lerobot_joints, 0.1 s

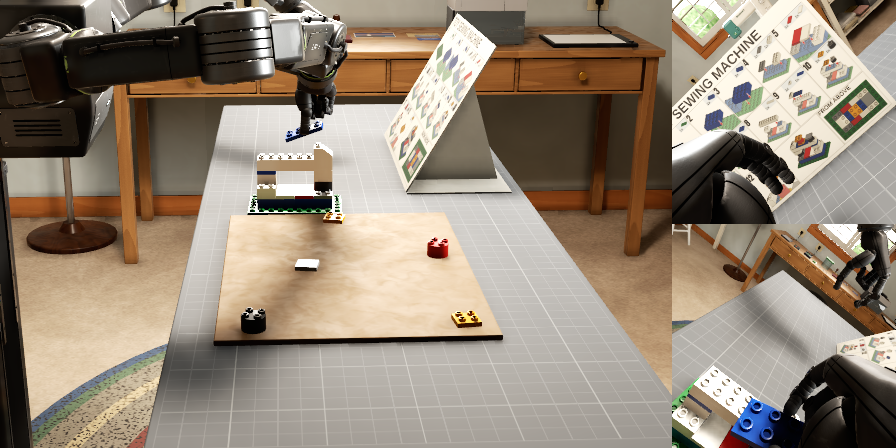R joints 101 30 -101 104 115 -47 -20, 445 31 144, -8 4 -100, 7 100 3, 17, tips 14 19 91, 14 58 92, 6 38 53, -9 35 47, -18 35 43. L joints 122 81 -109 119 77 -69 41, 483 340 202, 0 0 -100, -100 1 0, 44, tips 13 -11 104, 20 -67 105, 5 -67 105, -9 -34 55, -18 -32 50. Torso joints 639. Base. Camera 392 -1668 565, 6 94 -32, 100 -6 0
{"right_j1.pos": 101.1, "right_j2.pos": 30.4, "right_j3.pos": -100.7, "right_j4.pos": 103.7, "right_j5.pos": 115.2, "right_j6.pos": -46.6, "right_j7.pos": -20.1, "right_grip.pos": 21, "right_thumb_x.pos": 13.8, "right_thumb_y.pos": 18.7, "right_thumb_z.pos": 91.1, "right_index_x.pos": 14.4, "right_index_y.pos": 57.9, "right_index_z.pos": 91.8, "right_middle_x.pos": 5.5, "right_middle_y.pos": 38.2, "right_middle_z.pos": 52.6, "right_ring_x.pos": -8.8, "right_ring_y.pos": 35.1, "right_ring_z.pos": 47.0, "right_little_x.pos": -18.4, "right_little_y.pos": 35.0, "right_little_z.pos": 42.7, "left_j1.pos": 122.1, "left_j2.pos": 80.6, "left_j3.pos": -109.1, "left_j4.pos": 119.1, "left_j5.pos": 77.2, "left_j6.pos": -69.3, "left_j7.pos": 40.7, "left_grip.pos": 54, "left_thumb_x.pos": 13.2, "left_thumb_y.pos": -11.0, "left_thumb_z.pos": 104.2, "left_index_x.pos": 20.2, "left_index_y.pos": -67.1, "left_index_z.pos": 105.5, "left_middle_x.pos": 5.4, "left_middle_y.pos": -67.3, "left_middle_z.pos": 105.2, "left_ring_x.pos": -8.6, "left_ring_y.pos": -34.1, "left_ring_z.pos": 55.3, "left_little_x.pos": -17.9, "left_little_y.pos": -32.4, "left_little_z.pos": 49.6, "t1.pos": 639.2, "forward.pos": 0.0, "left.pos": 0.0, "turn_left.pos": 0.0}

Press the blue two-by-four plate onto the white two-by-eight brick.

{"right_j1.pos": 100.5, "right_j2.pos": 24.0, "right_j3.pos": -102.0, "right_j4.pos": 102.5, "right_j5.pos": 113.9, "right_j6.pos": -43.1, "right_j7.pos": -17.4, "right_grip.pos": 2, "right_thumb_x.pos": 13.7, "right_thumb_y.pos": 22.6, "right_thumb_z.pos": 89.2, "right_index_x.pos": 15.2, "right_index_y.pos": 51.8, "right_index_z.pos": 90.0, "right_middle_x.pos": 5.5, "right_middle_y.pos": 38.2, "right_middle_z.pos": 52.5, "right_ring_x.pos": -8.9, "right_ring_y.pos": 35.3, "right_ring_z.pos": 46.8, "right_little_x.pos": -18.0, "right_little_y.pos": 35.0, "right_little_z.pos": 42.6, "left_j1.pos": 122.1, "left_j2.pos": 80.5, "left_j3.pos": -109.1, "left_j4.pos": 119.1, "left_j5.pos": 77.3, "left_j6.pos": -69.4, "left_j7.pos": 40.8, "left_grip.pos": 54, "left_thumb_x.pos": 13.1, "left_thumb_y.pos": -11.1, "left_thumb_z.pos": 104.2, "left_index_x.pos": 20.1, "left_index_y.pos": -67.5, "left_index_z.pos": 105.5, "left_middle_x.pos": 5.4, "left_middle_y.pos": -67.4, "left_middle_z.pos": 105.1, "left_ring_x.pos": -8.7, "left_ring_y.pos": -34.2, "left_ring_z.pos": 54.9, "left_little_x.pos": -17.6, "left_little_y.pos": -32.5, "left_little_z.pos": 49.0, "t1.pos": 638.5, "forward.pos": 0.0, "left.pos": 0.0, "turn_left.pos": 0.0}
